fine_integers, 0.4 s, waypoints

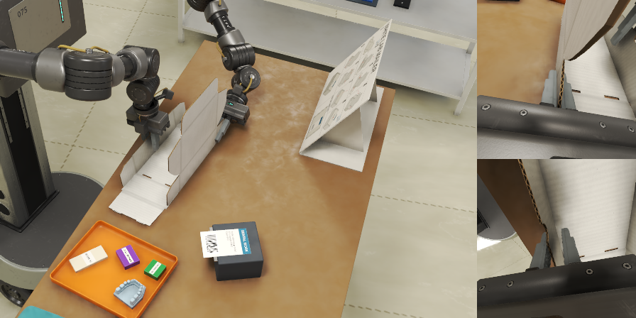R 458 0 862, 8 1 -100, 100 0 8, 18. L 597 135 846, 0 -92 -39, -100 0 -2, 3. Base. Camera 1129 -1028 2067, -25 65 -71, 90 43 7
45771,-46,86243,21889,21815,938,1779,59683,13509,84640,14872,-15075,10077,263,0,0,0

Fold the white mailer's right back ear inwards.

45446,-1222,91152,23097,21284,659,1379,59686,13493,84610,14871,-15165,10128,0,0,0,0
